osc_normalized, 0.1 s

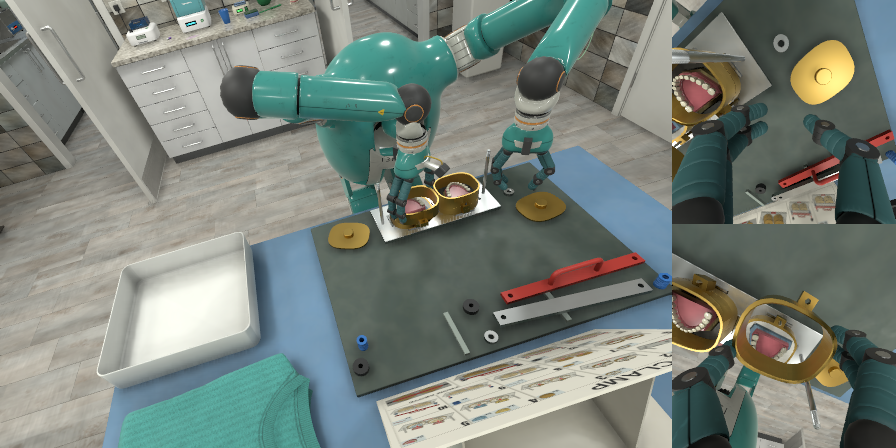R 431 -111 119, 0 0 -100, 44 -90 0, 99, tips 0 -59 146, 12 57 147, -12 58 147. L 494 107 120, 0 0 -100, 66 75 0, 40, tips 0 31 146, 12 -26 147, -12 -26 147. Base. Camera 988 -393 686, -71 12 -70, 33 93 -18

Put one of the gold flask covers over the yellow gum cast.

[-0.100, 0.026, -0.026, 0.000, 0.000, 0.000, -0.34, 0.000, 0.000, 0.000, 0.000, 0.000, 0.000, 0.000, 0.000, 0.000, 0.010, 0.073, 0.003, -0.003, 0.004, -0.013, 0.65, 0.000, -0.088, -0.019, 0.000, 0.061, -0.013, 0.000, 0.060, -0.013, 0.000, 0.000, 0.000]
